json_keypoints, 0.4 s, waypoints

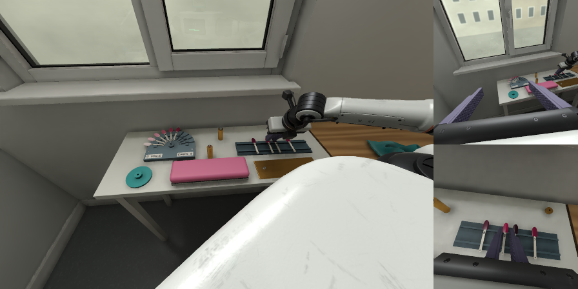R 338 -528 52, 40 -30 -87, -60 -80 0, 20. L 327 237 367, 70 -64 -32, -67 -74 2, 128. Base. Head -40 45. Camera 133 -52 472, 55 -45 -71, -64 -77 0
{"right": {"points": [290.4, -491.7, 155.5, 350.4, -511.9, 51.6, 326.5, -543.9, 51.7]}, "left": {"points": [243.5, 313.8, 406.0, 277.8, 182.3, 368.3, 376.8, 292.3, 365.7]}, "base": [0.0, 0.0, 0.000], "head": [-0.691, 0.783]}

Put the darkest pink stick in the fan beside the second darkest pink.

{"right": {"points": [291.3, -491.4, 133.6, 351.3, -511.6, 29.7, 327.4, -543.6, 29.8]}, "left": {"points": [243.4, 313.6, 406.2, 277.8, 182.2, 368.5, 376.8, 292.1, 365.9]}, "base": [-0.1, 0.1, 0.000], "head": [-0.689, 0.782]}
